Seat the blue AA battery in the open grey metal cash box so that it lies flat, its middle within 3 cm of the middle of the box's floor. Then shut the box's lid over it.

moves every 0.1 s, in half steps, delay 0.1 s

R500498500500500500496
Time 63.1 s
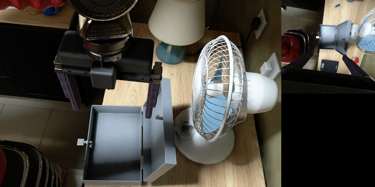C556 R496604307501600500600499490128

R501506511500504500500
R503516528502508499488
R506532554504514498500
R511544576505522497487
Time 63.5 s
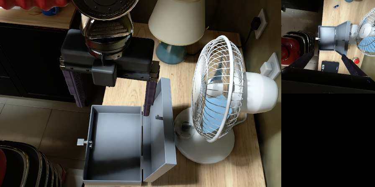C556 R496606311501600501599499486116

R511556589507526496500
R511558594506528494492
R512558595506528494500
R513560597507528496491
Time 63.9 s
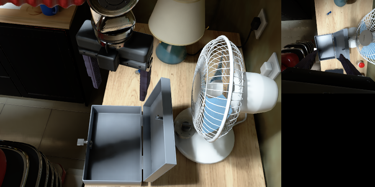C556 R499620333505600504594497465100

R513560597509528495500
R513560597508528494491
R513560597508528494500
R513560597509528495492
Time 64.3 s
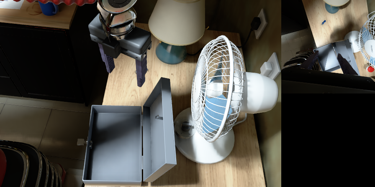C556 R501633353509599507584496446082

R515560596509528495500
R515560596509528495491
R515560596508528494500
R515558596508528494491
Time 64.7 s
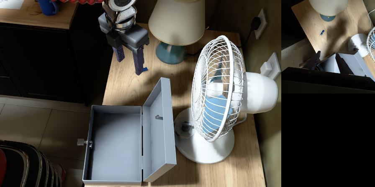C556 R504646374514599510571497430065

R513558597508528494500
R515560596509528495491
R516566586509528495500
R520576571508528494497
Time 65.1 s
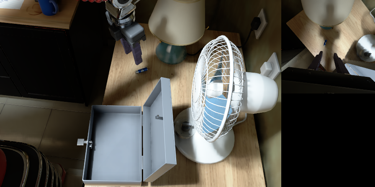C556 R507658392519598511557498418048

R521578548506524494500
R520570525505516497500
R516552509504508498500
R510530502
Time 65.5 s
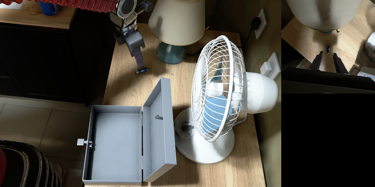C556 R510674401522597511544500410045

R504512500
R502502499
hold
hold
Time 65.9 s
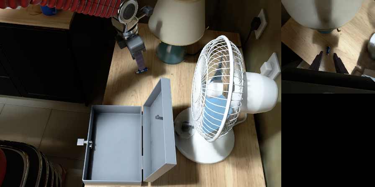C556 R511677401523597511544500410045

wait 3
R500496500
hold
hold
R502500499500500500495
R505516502500502500500
R510534506500506500488
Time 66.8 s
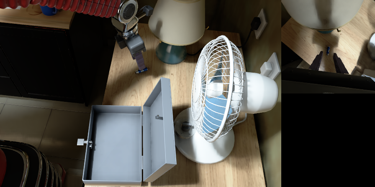C556 R511677401523597511544500410045

R514548509500506500500
R514548509500506500482
R512542505
R509532504
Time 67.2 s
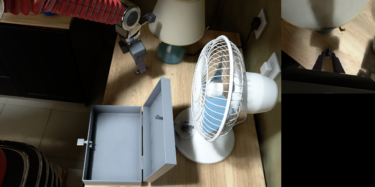C556 R514686402523597510540500408027

R506518503
hold
hold
R499496498500500500473
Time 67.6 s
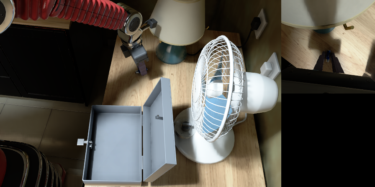C556 R515691403523597510540500408027

hold
hold
hold
hold
hold
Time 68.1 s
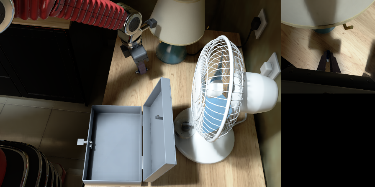C556 R515691403523597510540500408014

hold
hold
R495478498502498499500
R491456496502494499500
R485426492500486500500
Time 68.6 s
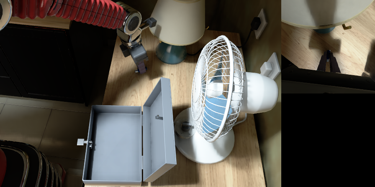C556 R515688403524596511541501409013

R479412486498474501500
R476410467500466500500
R474428442500464500500
R475454418500464500500
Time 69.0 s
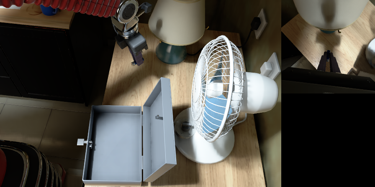C556 R509670396521596516561500420013

R477478401499466503500
R477490392499468503500
R479490391498468501500
R479490391498466501500
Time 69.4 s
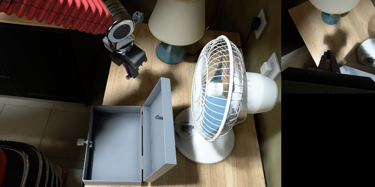C556 R505667377517596521576501435013

R477492392498466501500
R477492392498468501500
R479492391498468501500
R479492391498466501500
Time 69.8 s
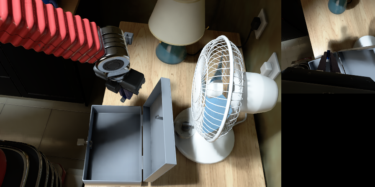C556 R501665354512596524589500455013

R479492391500466500500
R479492391500468500500
R478494394498468501500
R478508407497466499500
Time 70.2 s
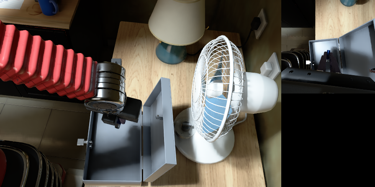C556 R496664329505596527598500481013

R482526428497466499500
R490542464498474501500
R495550496498482501500
R498540510
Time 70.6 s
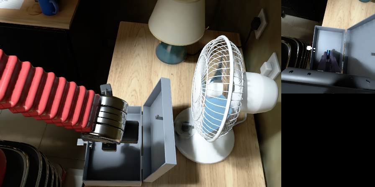C556 R493672320500596526600500500013

R499522507
R499508503
hold
hold
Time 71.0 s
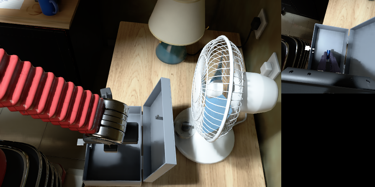C556 R493675321500597526600500501013

hold
R502510504
R502526508
R502542512500502500500
R501546515
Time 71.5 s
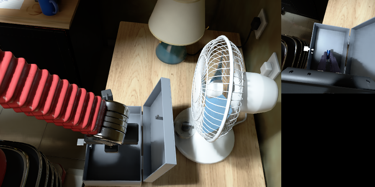C556 R493679322500597526600500501013

R503542514500502500500
R503532510500502500500
R501524506
R498520505500500500518
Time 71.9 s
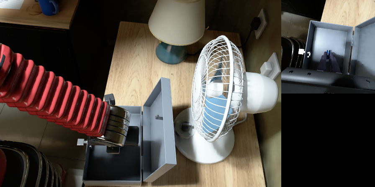C556 R494689324500597526600501500013

R500510504
hold
hold
hold
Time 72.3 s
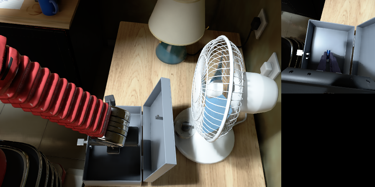C556 R494690325499597526600501500018

hold
hold
hold
hold
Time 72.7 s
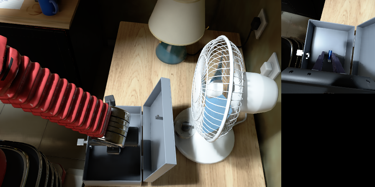C556 R494690325500597526600501500031

hold
R500478500
R502456504499502498503
R508432516494502497500
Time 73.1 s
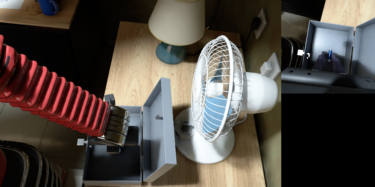C556 R494687325500597526600500500031

R514416531486500496507
R516404539484500495500
R519402540483502493510
R520400542483502493500
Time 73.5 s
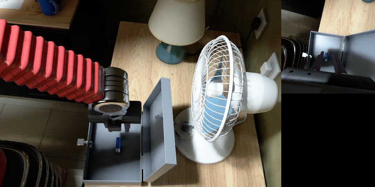C556 R497667332505599515600496499041

R520400542482502496503
R520400542482500496500
R520402542483500493504
R523402540483502493500
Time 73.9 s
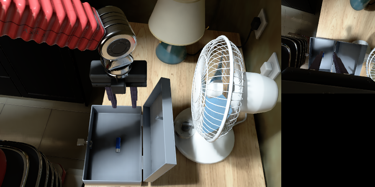C556 R501646341509600502600491499048

R533406537481502494505
R561428529478502493500
R586454518478502493503
R598484505481502494500
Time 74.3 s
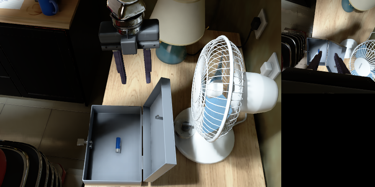C556 R510631347513598489599486498056

R593508496484500495497
R570534488490500494500
R543552487495500496495
R522556486
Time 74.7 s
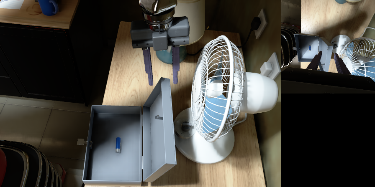C556 R527634346517596479599483499051

R514554488
R508538489
R503522494
hold
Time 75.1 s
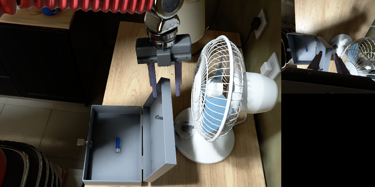C556 R530644344517596479598483499051

hold
R500498500
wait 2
R483492498500500496486
R462484497500500491500
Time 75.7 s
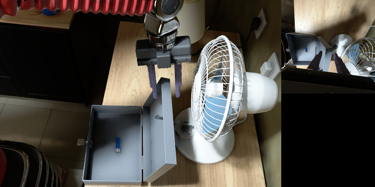C556 R530645344517596479598482499051

R440480498501500486500
R427484498500500482500
R419490500499500480500
R419498500500502482508
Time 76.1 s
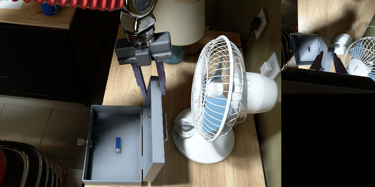C556 R519642344527594479596473499038

R428504500501502484500
R436510500501500484516
R446516501501500484500
R453522500499500485516
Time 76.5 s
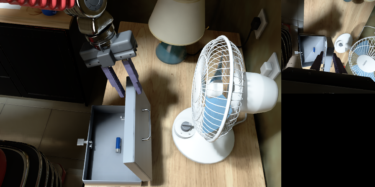C556 R503643344539590479591460499045

R457528500499500485500
R461532498499500485505
R463534499501500486500
R466536500501500486500
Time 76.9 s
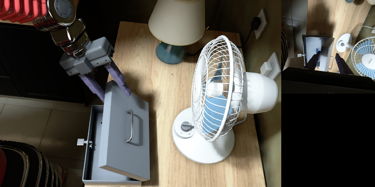C556 R493650344551583479585448499066

R469542501500500491500
R470546500498500496500
R475548500
R477548499
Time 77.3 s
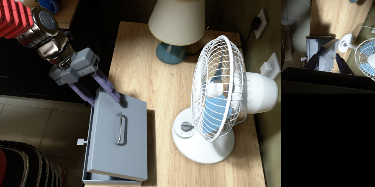C556 R487658344556580479582443499066

R484544499
R486538499
R487528500
R487518500
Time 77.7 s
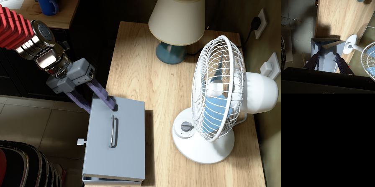C556 R483668344556580478582443499066

R487510500
R486508499
R486508499
R484508499
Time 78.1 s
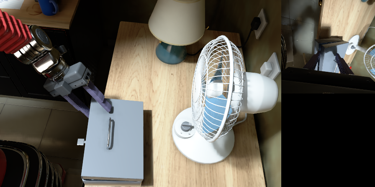C556 R480672344556580479582443499066

R484508499
R487506500
R491504500
hold
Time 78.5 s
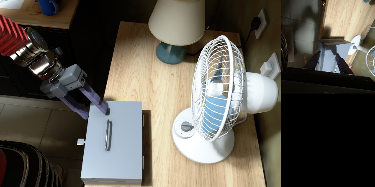C556 R477674344556580479582443499066

hold
hold
R500482500500500500511
R497464499500500500532
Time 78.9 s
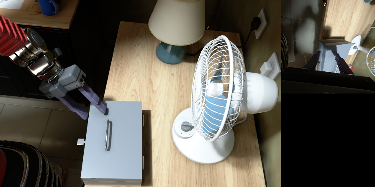C556 R477674344556580479582443499066

R496440500
R496424500500500500540
R494418501500500500540
R494422501500500500540
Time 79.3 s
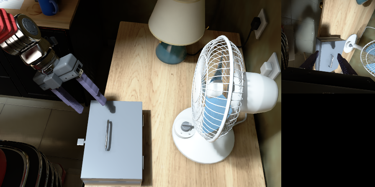C556 R476661344556580479582443499085

R496438500500500500538
R497456499
R499476498
hold
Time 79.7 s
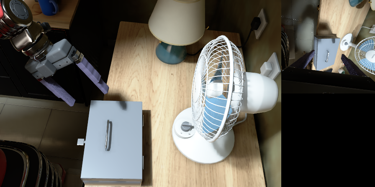C556 R475649344556580479582443499126

hold
hold
hold
hold
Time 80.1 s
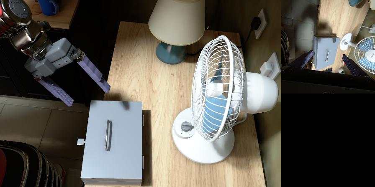C556 R475649344556580479582443499128

hold
hold
hold
hold
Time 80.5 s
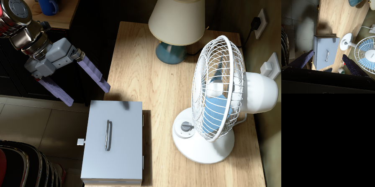C556 R475649344556580479582443499128

done
